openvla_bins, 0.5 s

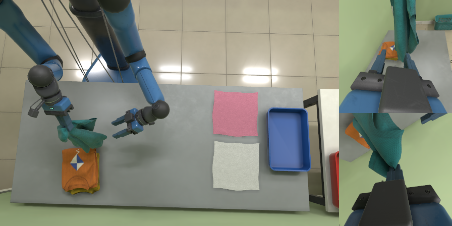R -388 53 999, 18 79 58, 93 4 -35, 4. L -230 71 1120, -87 38 33, -18 -84 51, 52. Base. Camera 1452, 1 -17 -99

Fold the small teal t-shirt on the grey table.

128 130 128 123 116 125 0 127 128 124 128 128 128 141 128 128 128
